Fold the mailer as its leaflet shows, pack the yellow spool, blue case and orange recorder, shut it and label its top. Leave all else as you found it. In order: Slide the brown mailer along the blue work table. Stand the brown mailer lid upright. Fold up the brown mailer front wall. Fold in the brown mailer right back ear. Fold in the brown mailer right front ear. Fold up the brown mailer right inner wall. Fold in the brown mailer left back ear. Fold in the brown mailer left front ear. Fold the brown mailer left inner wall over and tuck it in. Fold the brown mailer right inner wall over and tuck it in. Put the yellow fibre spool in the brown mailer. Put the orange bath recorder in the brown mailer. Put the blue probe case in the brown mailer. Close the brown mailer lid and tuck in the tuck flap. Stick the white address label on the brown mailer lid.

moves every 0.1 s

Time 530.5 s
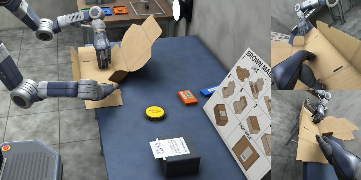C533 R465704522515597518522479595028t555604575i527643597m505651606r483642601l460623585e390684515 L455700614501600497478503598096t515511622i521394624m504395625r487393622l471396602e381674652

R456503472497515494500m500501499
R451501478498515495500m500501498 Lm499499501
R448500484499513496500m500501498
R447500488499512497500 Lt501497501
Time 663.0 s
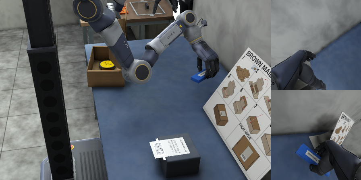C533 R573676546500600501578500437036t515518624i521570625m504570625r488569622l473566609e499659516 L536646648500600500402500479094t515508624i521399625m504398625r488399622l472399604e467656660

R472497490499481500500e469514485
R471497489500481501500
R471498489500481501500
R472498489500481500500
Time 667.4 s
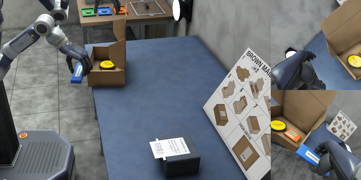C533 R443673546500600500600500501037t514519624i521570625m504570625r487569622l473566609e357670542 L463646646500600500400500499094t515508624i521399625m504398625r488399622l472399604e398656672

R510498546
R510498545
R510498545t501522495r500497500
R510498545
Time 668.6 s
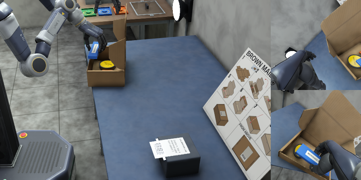C533 R454672593500600500600500500036t515519624i521570625m504570625r488569622l473566609e399661532 L464646646500600500400500499094t515508624i521399625m504398625r488399622l472399604e398656672

R499500499
hold
R509503500
R525508499
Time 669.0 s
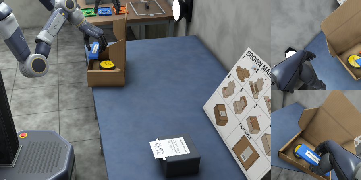C533 R455673594500600500600500500036t515519624i521570625m504570625r488569622l473566609e399661532 L464646646500600500400500499094t515508624i521399625m504398625r488399622l472399604e398656672

R531517498
R525528498
R514536498e491504496
R504539499e486507496
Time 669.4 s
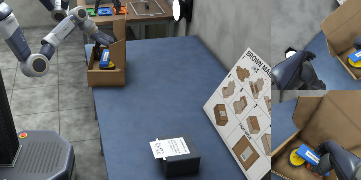C533 R466684593499600500600501500036t515519624i521570625m504570625r488569622l473566609e399661531 L464646646500600500400500499094t515508624i521399625m504398625r488399622l472399604e398656672

R499533499t502523495r500496499e485507498
R498522499
R499512500
hold
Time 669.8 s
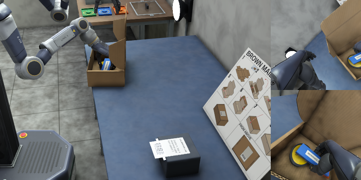C533 R466695593500600500600500500036t516519624i521571625m504570625r488569622l473566609e394663531 L463646646500600500400500499094t515508624i521399625m504398625r488399622l472399604e398656672

hold
hold
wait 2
R500499499
hold
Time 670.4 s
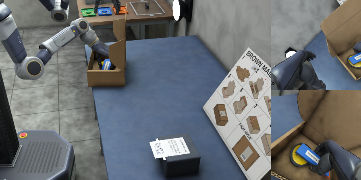C533 R466695593500600500600500500036t516519624i521570625m504570625r488569622l473566609e394663531 L464646646500600500400500499094t515508624i521399625m504398625r488399622l472399604e398656672

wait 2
Rt500512498i500494499m500497499r500498500
Rt500499500i500499500m500499500r500499500
Rt500498500i500501500m500502500r500502500l500502500
Rt500498500i500503500m500503500r500503500l500503500
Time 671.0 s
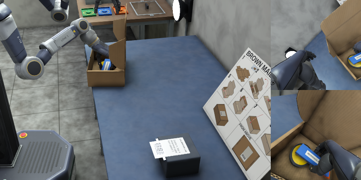C533 R466695593500600500600500500040t516516624i521571626m504570626r488569622l473567609e394663531 L464646646500600500400500499094t515508624i521399625m504398625r488399622l472399604e398656672

Rt500498500i500504500m500504500r500505500l500505500
Rt500494500i500508500m500509500r500511500l500512500
Ri500508500m500510500r500511499l500513500
Rt500497500i500506500m500507500
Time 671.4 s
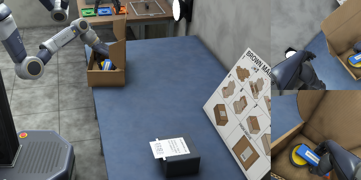C533 R466695593500600500600500500053t516511624i521579626m504580626r487580622l473579609e394663531 L464646646500600500400500499094t515508624i521399625m504398625r488399622l472399604e398656672

Rl500506500
Rr500501500
Rt499501500
R499499500
hold
R499498499
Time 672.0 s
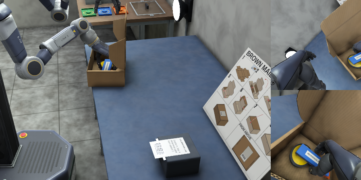C533 R466695593500600500600500500056t515511624i521582626m504582626r487583621l473585609e395663531 L464646646500600500400500499094t515508624i521399625m504398625r488399622l472399604e398656672

hold
hold
R499492500
R499480500
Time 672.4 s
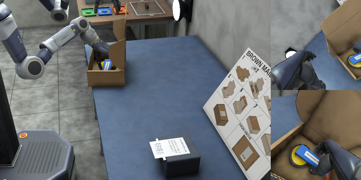C533 R466692593500600500600500500056t515511624i521582626m504582626r487583621l473585609e395663531 L464646646500600500400500499094t515508624i521399625m504398625r488399622l472399604e398656672

R498467500
R497457500
R487458499
R471467500e505498500
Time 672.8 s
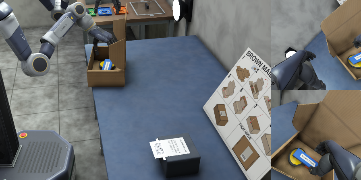C533 R463676593500600500600500500056t515511624i521582626m504582626r487583621l473585609e401660532 L464646646500600500400500499094t515508624i521399625m504398625r488399622l472399604e398656672

R470479499
R483491499
hold
hold
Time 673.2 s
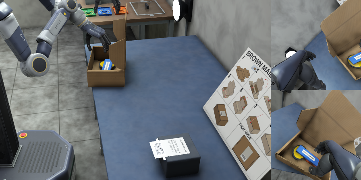C533 R456672593500600500600500500056t515511624i521582626m504582626r487583621l473585609e400661532 L463646646500600500400500499094t515508624i521399625m504398625r488399622l472399604e398656672

hold
hold
R499499499
Re494503506
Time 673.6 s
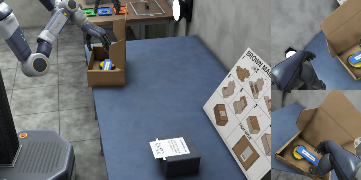C533 R457672593500600500600500500056t515511624i521582626m504582626r487583621l473585609e400661532 L464646646500600500400500499094t515508624i521399625m504398625r488399622l472399604e398656672

Re488507512
Re486508515
Re486507515
R499499500e487506514
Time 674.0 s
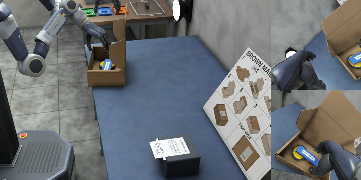C533 R457672593500600500600500500056t515511624i521582626m504582626r487583621l473585609e395664538 L464646646500600500400500499094t515508624i521399625m504398625r488399622l472399604e398656672

Re488505513
hold
hold
R499500499
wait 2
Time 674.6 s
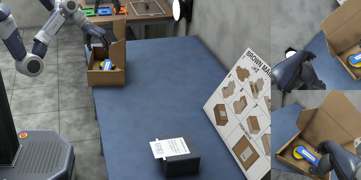C533 R456672593500600500600500500056t515511624i521582626m504582626r487583621l473585609e391665541 L464646646500600500400500499094t515508624i521399625m504398625r488399622l472399604e398656672

R500481494500500492500t500502500i500498500m500498500r500498500 L503500498493502501500t500498500i500502500m500502500r500501500l500501501
R500464490500500485500t500505500i500495500m500495500r500495500l500491500 L507500496485505503500t500489500i500511500m500510500r500509500l500508504
R499458488500500482500m500495500r500495500 L508500495482506504500t500487500i500512500m500512500r500511500l500509504
R500458488500500482500t500505500i500495500m500494500r500495500l500497500 L509500495483506503500t500488500i500512500m500512500r500511500l500508503
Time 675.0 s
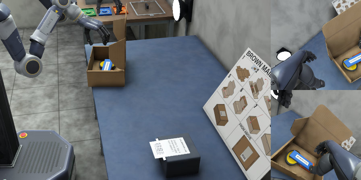C533 R458660590518598500598482500048t515515624i521578626m504578626r487579622l473577610e390666540 L466647644496598482400497505075t515498624i521409625m504407625r488406622l472406607e398656672

R501458488500500482500t500504500i500495500m500495500r500495500l500498500 L509501495483506503500t500488500i500512500m500512500r500511500l500510502
R503458489500500483500t500504500r500496500 L509502495483506503500t500487500i500512500m500512500r500511500l500514501
R508457494500500485500 L509501495483506503500t500489500i500510500m500511500r500512500l500512500
R514455499500500486500t501510498i500494499m500496499 L509502495483506503500i500503500m500501500r500507500l500505500
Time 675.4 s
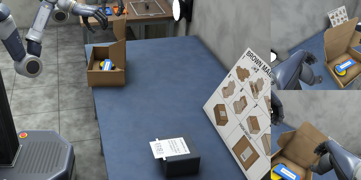C533 R461641586542591500591458500039t515519625i521573626m504573626r488574622l473576610e392665540 L470647641488590458401494516046t515484624i521423625m504422625r488420622l473421609e398656671

R519456505500500488500t500501500i501500500m500499500 L509502495482505503500t500501500i500503500m500502500r500502500l500501500
R524458508500500491500i500501500 L509502495482505503500t500498500i500503500m500502500r500502500l500501500
R530464507500500493500m500502500 L509502495483506503500t501487498i499509499m500506499l500501500
R536472505500500494500 L509502495483506503500t500497500i500502500m500501500
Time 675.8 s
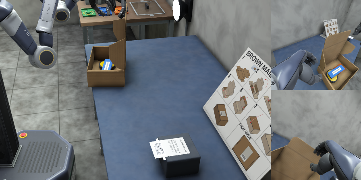C533 R472623589554584500584446500036t515521624i521572625m504572625r488574622l473576610e407657544 L474648639480575438403495526037t515479624i521428625m504425625r488424622l473423609e399656670

R543484502500500496500 L509502494483506504500t500502500i500498500m500501500
R544494500 L509502493483506504500
R528500498 L509503493483505503500
L509503494483505503500
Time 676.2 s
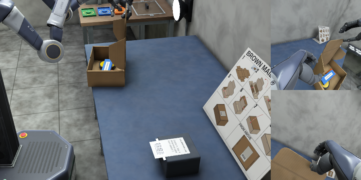C533 R489619590557582500582443500037t515521624i521573625m504573625r488574622l473576610e414651544 L479648636470555422406498535039t515480624i521426625m504426625r488425622l473423609e403655669

L508502494483506503500
L508502493483506503500
L508503493483505503500
L508503493484505503500
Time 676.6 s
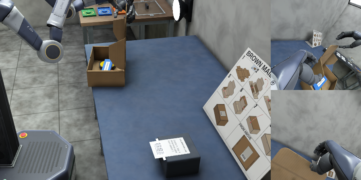C533 R489619589557582500582443500037t515521624i521573625m504573625r488574622l473576610e414651544 L482649633460532414410504543040t515481624i521426625m504426625r488425622l473423609e408652667

L505501495490503502500
hold
hold
hold
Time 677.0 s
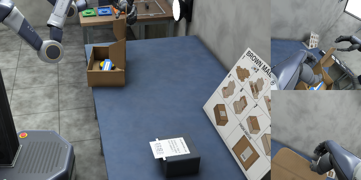C533 R489619589557582500582443500037t515521624i521573625m504573625r488574622l473576610e414651544 L484649632458523413411507545040t515481624i521426625m504426625r488425622l473423609e410650666

hold
hold
R500507500
R499514500
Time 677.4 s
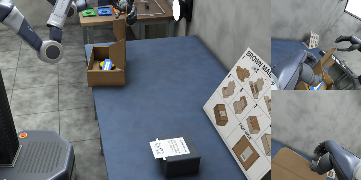C533 R489620590557582500582443500037t515521624i521573625m504573625r488574622l473576610e413652544 L484649632458524413411507545040t515481624i521426625m504426625r488425622l473423609e410650666

R498517499
R498516500
R499516500
R499516499e492507494
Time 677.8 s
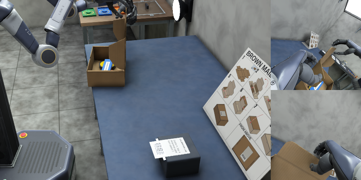C533 R489628590557582500582443500037t515521624i521573625m504573625r488574622l473576610e408656542 L484649632458524413411507545040t515481624i521426625m504426625r488425622l473423609e410650666

R499510499
hold
hold
hold
Rt500506500i500495500m500495500r500495500l500497500
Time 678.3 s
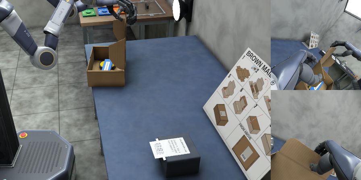C533 R489630590557582500582443500037t515521624i521572625m504573625r488574622l473575610e407657541 L484649632458524413411507545040t515481624i521426625m504426625r488425622l473423609e410651666

hold
Ri500495500m500495500r500495500l500496500
Rt500505500i500495500m500495500r500495500l500496500
Rt500504500i500495500m500495500r500495500l500496500
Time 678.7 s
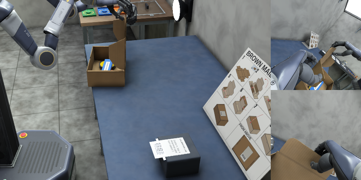C533 R489630590557582500582443500022t515528625i521565625m504566625r488566622l473570610e407657541 L484649632458524413411507545040t515481624i521426625m504426625r488425622l473423609e410651666

Rt500504500i500495500m500495500r500495500l500495500
Rt500504500i500495500m500495500r500495500l500495500
Rt500504500i500495500m500495500r500495500l500494500
Rt500505500i500495500m500495500r500495500l500494500
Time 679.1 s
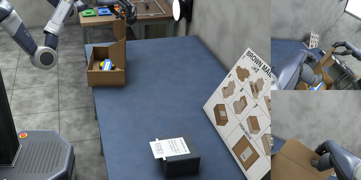C533 R489630590557582500582443500011t515533625i521559626m504560625r488560622l473564610e407657541 L484649632458524413411507545040t515481624i521426625m504426625r488425622l473423609e410651666

Rt500505500i500495500m500495500r500495500l500494500
Rt500500499i500494500m500495500r500495500l500499499
Ri500494500m500495500r500495500l500500499
Ri500499500m500495500r500495500
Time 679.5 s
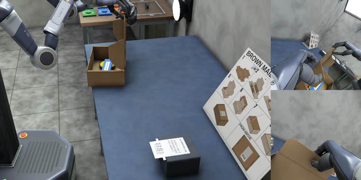C533 R489630590557582500582443500008t515531624i521555627m504553625r487554622l472562609e407657541 L484649632458524413411507545040t515481624i521426625m504426625r488425622l473423609e410651666

Rt500508498i500496498m500500499r500494500
Rt501516496i500493497m500500498
Rt502522493i499490496m500498498r501496498l500499500
Rt502521493r501494497
